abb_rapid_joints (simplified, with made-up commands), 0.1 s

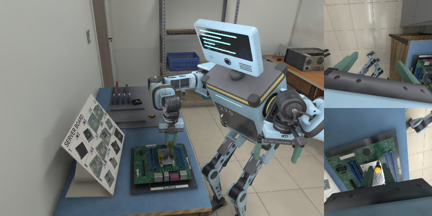R joints 124 17 -82 90 -89 98 -164, 517 -36 95, 0 0 -100, -84 54 0, 27. L joints 151 75 -87 118 113 -114 93, 380 379 225, -1 0 -100, 71 -71 -1, 110. Torso joints 332. Base. Camera 1043 647 751, -50 -72 -48, -82 58 -1
T_ROB_R: MoveAbsJ [123.6,16.6,-82.0,90.2,-88.5,98.5,-163.8], v10, fine, tool0;
T_ROB_R: g_MoveTo 26.5;
T_ROB_L: MoveAbsJ [151.5,75.1,-87.3,118.2,112.9,-113.8,93.0], v10, fine, tool0;
T_ROB_L: g_MoveTo 110.0;
Set_torso [332.0];
Set_base [0.0,0.0,0.0];

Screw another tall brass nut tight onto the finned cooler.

T_ROB_R: MoveAbsJ [123.6,16.6,-82.0,90.2,-88.5,98.5,-163.5], v10, fine, tool0;
T_ROB_R: g_MoveTo 2.1;
Set_base [0.0,0.1,0.0];
